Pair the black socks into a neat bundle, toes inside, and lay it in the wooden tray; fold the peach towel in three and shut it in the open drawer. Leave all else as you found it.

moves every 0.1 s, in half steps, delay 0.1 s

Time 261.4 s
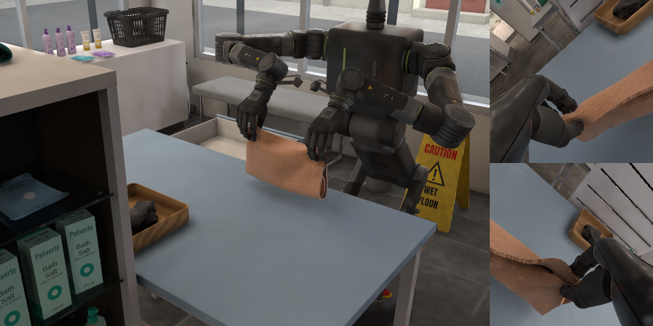C524 R510647626494600493441491420006t515533625i521553626m504554626r488549622l472549609e488599716 L553647590494600493566510574012t517466624i522442626m504438625r487446622l472445609e644626592

B429487499
B429487499
B431488499
B434489500
B438489500
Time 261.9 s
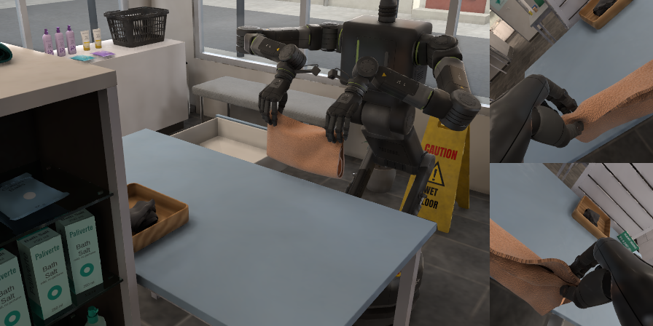C524 R528647660494600492441491420006t515533625i521553626m504554626r488549622l472549609e506599750 L571646624494600492567510574012t517466624i522442626m504438625r487446622l472445609e662626625

B443490499
B450491499
B456492499
B464493500
B473495500
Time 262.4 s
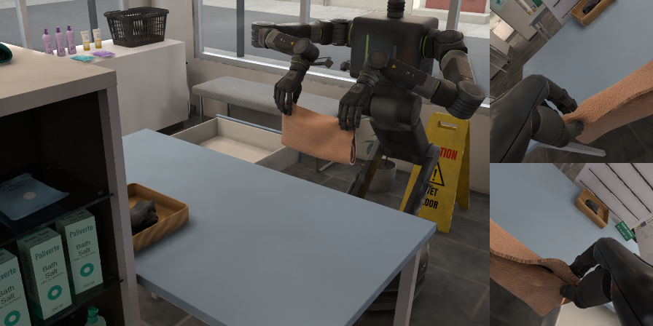C524 R541647684494600493441491420006t515533625i521553626m504554626r488549622l472549609e520599776 L584646648494600492567510574012t517466624i522442626m504438625r487446622l472445609e675627650

B481497500
B490499500
B497498500
B499492500
B497483500
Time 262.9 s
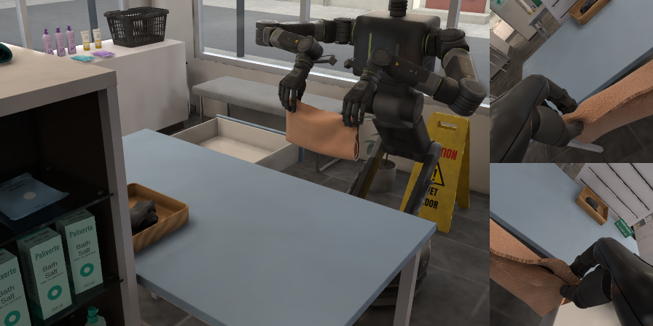C524 R544646690494600492441491420006t515533625i521553626m504554626r488549622l472549609e524599784 L588646654494600492567510574012t517466624i522442626m504438625r487446622l472445609e680627658

B495474500
B493466500
B491458500
B490452500
B489446500
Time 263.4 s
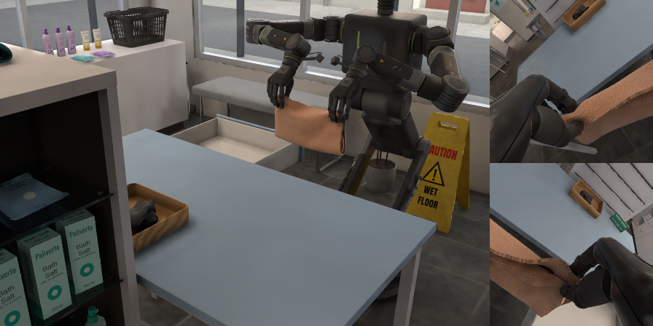C524 R533647703494600493441491420006t515533625i521553626m504554626r488549622l472549609e514599795 L576647668494600493567510574012t517466624i522442626m504438625r487446622l472445609e670626669

B488441500
B487436500
B486434500
B486432500
B486431500
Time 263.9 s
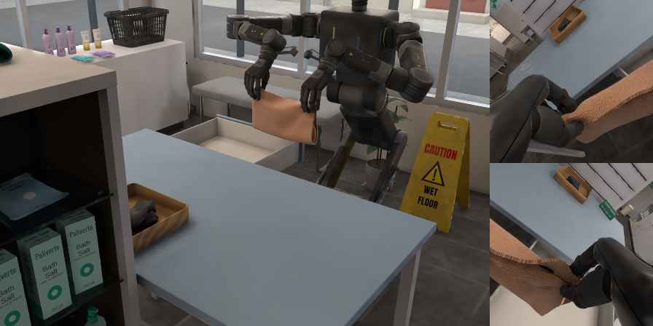C524 R512647728494600493441491420006t515533625i521553626m504554626r488549622l472549609e494599820 L555647693494600493567509574012t517466624i522442626m504438625r487446622l472445609e650626694

B486431500
B486432499
B486435499
B487439500
B488444500
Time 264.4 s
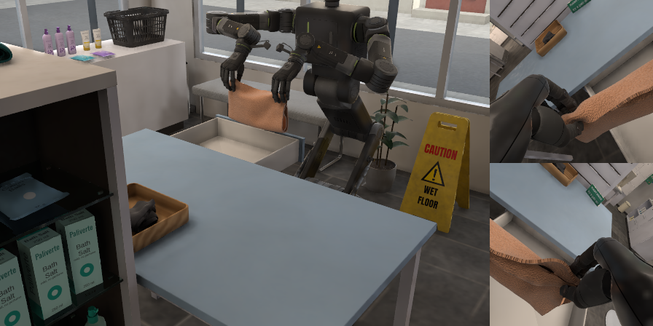C524 R491647754494600493441491420006t515533625i521553626m504554626r488549622l472549609e471599848 L534647718494600493567509574012t517466624i522442626m504438625r487446622l472445609e627627722

B490449500
B491455500
B493463500
B494470500
B495479500
